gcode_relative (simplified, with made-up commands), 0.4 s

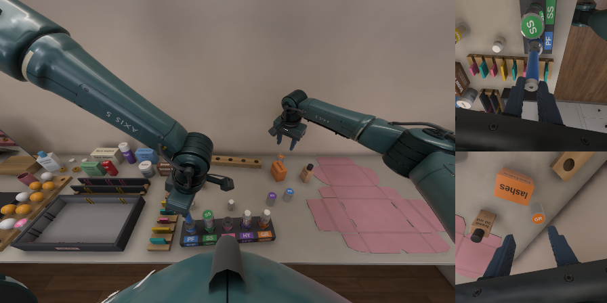R 620 -248 1002, 17 -16 -97, 69 72 0, 48. L 323 118 1030, 7 29 -95, -98 20 -1, 19. Base. Head 0 41. Camera 114 0 1407, 75 0 -66, 0 -100 0

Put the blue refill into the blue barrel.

T1 G91 G1 X27.5 Y-11.3 Z-13.5 A-1.3 B-1.2 C16.3 S48.0
T2 G91 G1 X0.0 Y0.0 Z0.0 A0.0 B0.0 C0.0 S15.3
